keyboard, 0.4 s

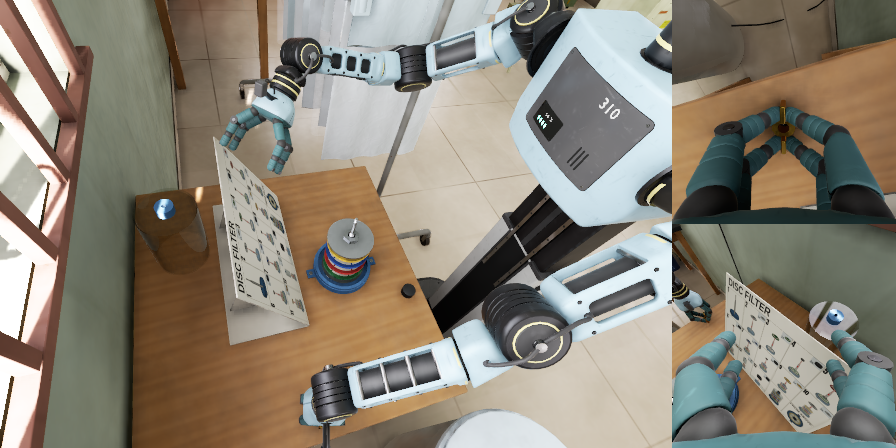R -103 523 527, -38 62 -69, -87 1 49, 99, tips 19 -58 131, 19 58 131, -19 58 131, -19 -58 131. L 78 826 94, 0 100 0, -100 0 0, 0, tips 19 6 130, 19 -9 131, -19 -8 130, -19 7 130. Base. Camera 848, 11 81 57, 99 -13 0

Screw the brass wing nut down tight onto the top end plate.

L> d1 r51 q3
